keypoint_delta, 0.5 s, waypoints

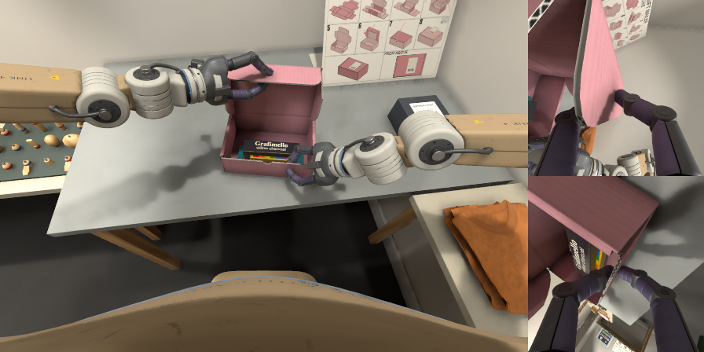R 66 504 315, -55 74 39, 10 52 -85, 0, tips 0 -8 146, 0 9 147. L 6 331 439, 84 22 49, 13 -97 22, 0, tips 0 5 145, 0 -9 146. Base. Head 0 60. Camera 566, 0 87 50, 100 0 0

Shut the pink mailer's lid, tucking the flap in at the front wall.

R502499482501502497500497505t500516491i500475487 L497501443489493519490494520t500485492i500522488 B500500500 E500499
